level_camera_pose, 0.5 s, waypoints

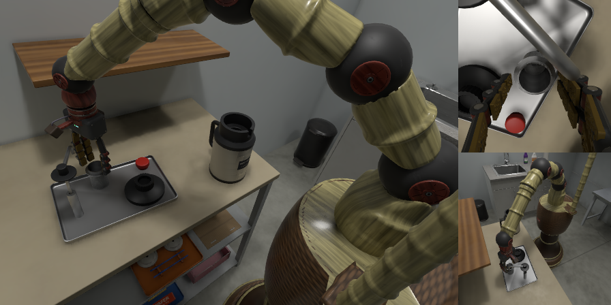R -305 575 545, -1 100 1, -89 -1 46, 66. Base. Camera 1454, 10 65 75, 99 -16 0
R424644386499600501411499546066 B500500500

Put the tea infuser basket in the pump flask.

R424644386499600501411499546042
